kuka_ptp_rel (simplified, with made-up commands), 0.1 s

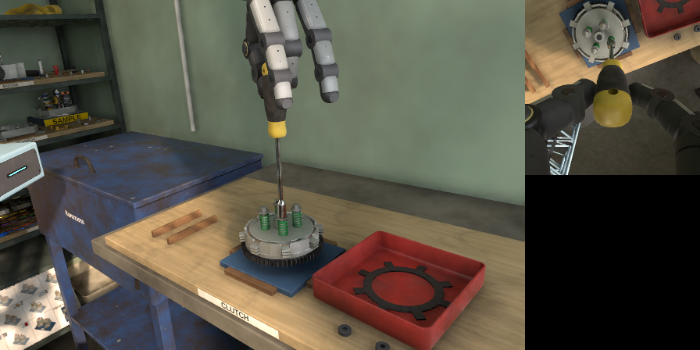R joints 2 20 -1 96 0 64 62, 703 -28 310, 0 0 -100, 43 -90 0, 26, tips 0 -26 175, 30 95 176, 0 23 177, -30 95 176. Torso joints 498. Camera 723 -590 371, -7 94 -32, 100 5 -7

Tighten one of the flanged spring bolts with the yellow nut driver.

PTP_REL {A1 -1.33, A2 0.00, A3 -1.74, A4 0.04, A5 0.68, A6 0.05, A7 8.94}
GRIP(11.5)
